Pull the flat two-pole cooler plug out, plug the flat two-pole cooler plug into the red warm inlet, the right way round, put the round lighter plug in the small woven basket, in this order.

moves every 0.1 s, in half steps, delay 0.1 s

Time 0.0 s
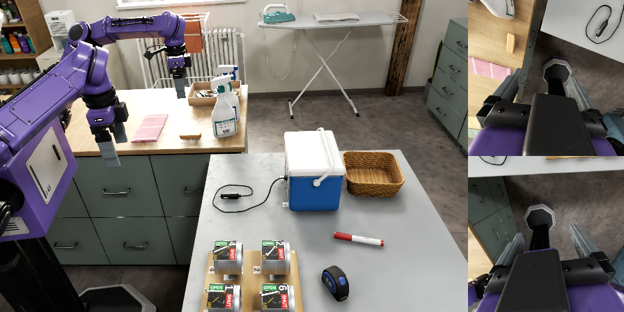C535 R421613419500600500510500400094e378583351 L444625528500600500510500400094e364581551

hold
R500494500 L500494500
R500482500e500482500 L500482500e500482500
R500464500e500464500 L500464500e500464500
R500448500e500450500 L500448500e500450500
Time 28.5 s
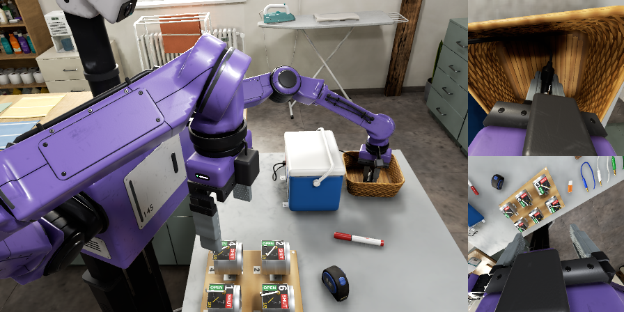C535 R491592340500600500459500409094e419561303 L602700484500600500592500460034e527608493

L500498500
L500496500
L500486500
L500472500
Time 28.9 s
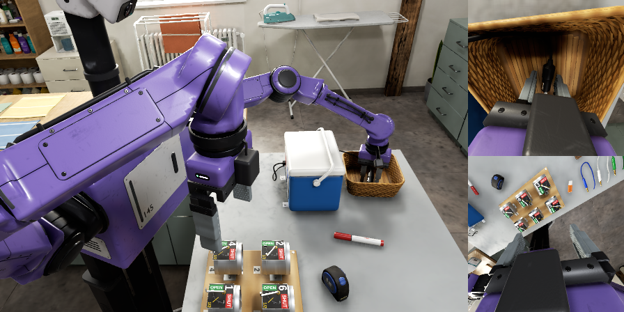C535 R491592340500600500459500409094e419561303 L602699484500600500592500460036e527608494

L500448500
L500426500
L500406500
L500394500e483456520
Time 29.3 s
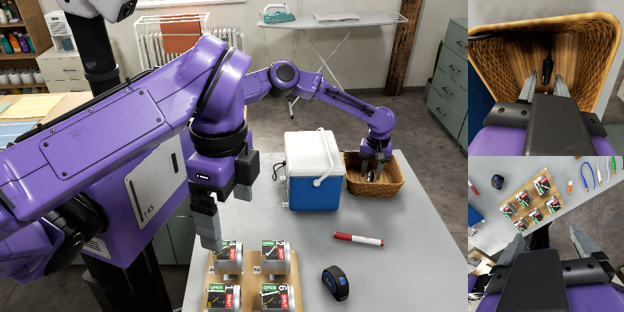C535 R491592340500600500459500409094e419561303 L602690484500600500592500460036e525602496

L498388499e481456519
L498388499e483462516
L500394500
L500406500
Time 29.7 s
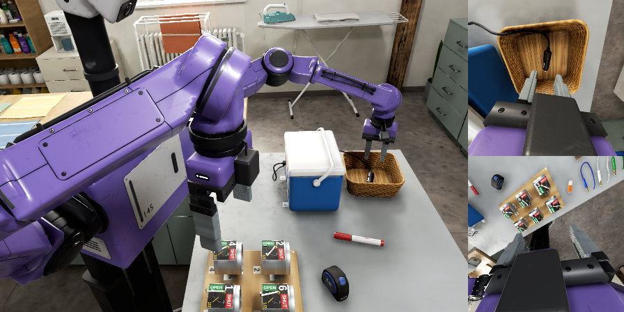C535 R491592340500600500459500409094e419561303 L602670484501600500592499460036e521594500

L500426500
L500448500
L500470500
hold
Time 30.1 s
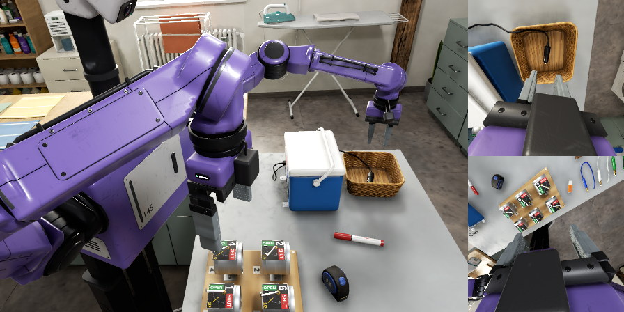C535 R491592340500600500459500409094e419561303 L602658484500600500592500460036e520590499

hold
hold
hold
hold
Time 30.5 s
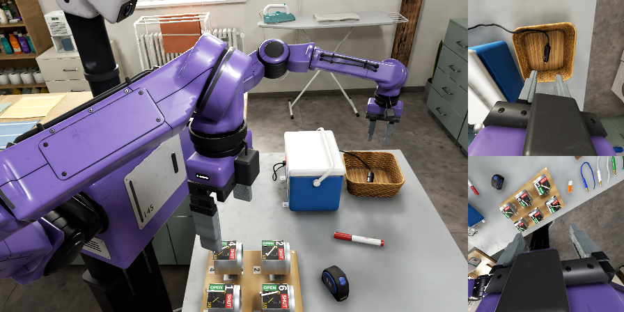C535 R491592340500600500459500409094e419561303 L602657484500600500592500460036e520590499

hold
hold
hold
hold
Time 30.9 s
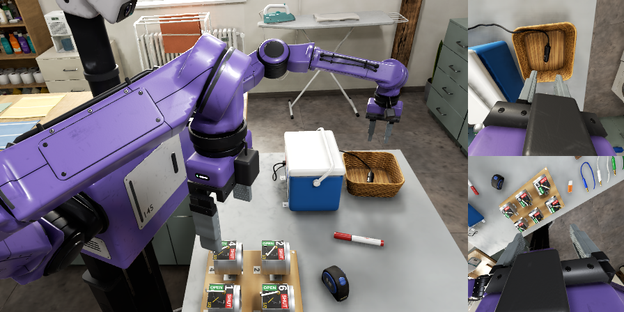C535 R491592340500600500459500409094e419561303 L602657484500600500592500460036e520590499

hold
hold
hold
hold
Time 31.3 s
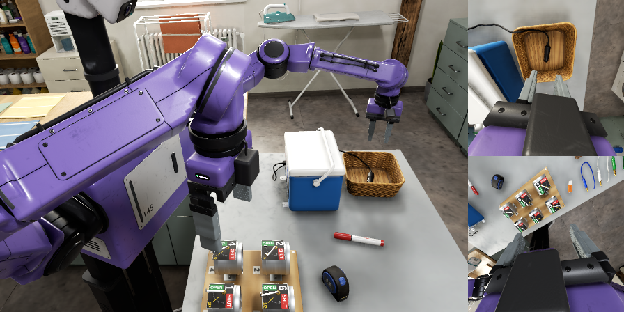C535 R491592340500600500459500409094e419561303 L602657484500600500592500460036e520590499

done
